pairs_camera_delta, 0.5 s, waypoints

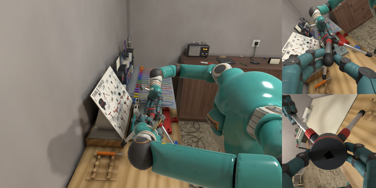R 57 87 885, -11 81 -57, -49 46 74, 56, tips 0 -39 145, 12 35 146, -12 34 146. L 32 112 684, 12 -13 98, 77 64 -1, 15, tips 0 17 145, 12 -15 146, -12 -15 147. Base. Camera 747, 1 -88 -47

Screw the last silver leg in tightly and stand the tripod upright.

R: position x=+0 y=-1 z=+0 rotation rx=-0.2 ry=+0.2 rz=-0.4 grip=-14 thumb thumb_x=+0 thumb_y=+38 thumb_z=-13 index index_x=+0 index_y=-31 index_z=-10 middle middle_x=+0 middle_y=-31 middle_z=-10 | L: position x=+0 y=+0 z=+0 rotation rx=+0.1 ry=-0.5 rz=+2.2 grip=-11 thumb thumb_x=+0 thumb_y=-11 thumb_z=-4 index index_x=+0 index_y=+10 index_z=-3 middle middle_x=+0 middle_y=+8 middle_z=-3 | base forward=+0 left=+0 turn_left=+0.0
